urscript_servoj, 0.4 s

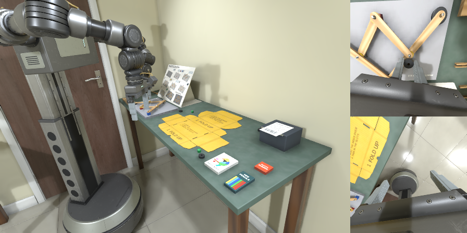R joints 91 25 -108 89 -73 1 154, 552 -212 1000, 0 0 -100, 0 -100 0, 110. L joints 62 68 -103 117 -59 -25 160, 321 426 873, 0 0 -100, -47 88 0, 25. Torso joints 872. Base. Camera 890 -866 1261, -26 89 -38, 97 24 -10
servoj([1.5857, 0.4448, -1.8768, 1.5587, -1.2714, 0.0173, 2.6856]) # right
rq_move(0) # right
servoj([1.0887, 1.1952, -1.7935, 2.0389, -1.0235, -0.4426, 2.7964]) # left
rq_move(198) # left
set_torso([0.872])
set_base([0.000, 0.000, 0.0000])

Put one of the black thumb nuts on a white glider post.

servoj([1.5855, 0.4446, -1.8769, 1.5579, -1.2714, 0.0177, 2.6851]) # right
servoj([1.0783, 1.1921, -1.7964, 2.0412, -1.0142, -0.4523, 2.7964]) # left
rq_move(255) # left
set_base([0.000, 0.000, 0.0001])
